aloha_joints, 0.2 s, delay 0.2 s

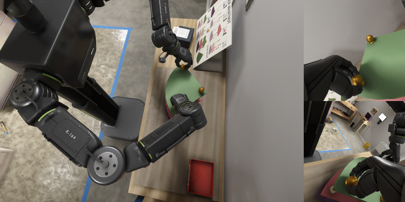R joints 86 34 -98 79 126 -71 -83, 506 -92 267, 0 0 -100, -48 88 0, 20, tips 12 24 104, 20 55 105, 5 57 105, -9 36 47, -18 35 43. L joints 94 42 -110 117 45 -68 89, 514 119 269, 0 0 -100, -100 0 0, 19, tips 11 -22 104, 20 -55 105, 5 -54 105, -8 -34 48, -18 -34 43. Torso joints 926. Base. Camera 491 -308 941, -14 32 -94, 98 17 -8
[1.636, 0.732, -1.915, 2.051, 0.787, -1.193, 1.558, 0.24, 0.011, -0.022, 0.104, 0.020, -0.055, 0.105, 0.005, -0.054, 0.105, -0.008, -0.034, 0.048, -0.018, -0.034, 0.043, 1.497, 0.589, -1.714, 1.385, 2.196, -1.232, -1.447, 0.25, 0.012, 0.024, 0.104, 0.020, 0.055, 0.105, 0.005, 0.057, 0.105, -0.009, 0.036, 0.047, -0.018, 0.035, 0.043, 0.926, 0.000, 0.000, 0.000]

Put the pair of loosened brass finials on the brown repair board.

[1.639, 0.732, -1.911, 2.050, 0.798, -1.197, 1.551, 0.06, 0.014, -0.033, 0.101, 0.019, -0.049, 0.104, 0.005, -0.051, 0.104, -0.008, -0.034, 0.048, -0.018, -0.034, 0.043, 1.502, 0.588, -1.713, 1.391, 2.192, -1.232, -1.446, 0.06, 0.012, 0.034, 0.101, 0.019, 0.051, 0.104, 0.005, 0.053, 0.104, -0.009, 0.036, 0.047, -0.018, 0.035, 0.043, 0.926, 0.000, 0.000, 0.000]
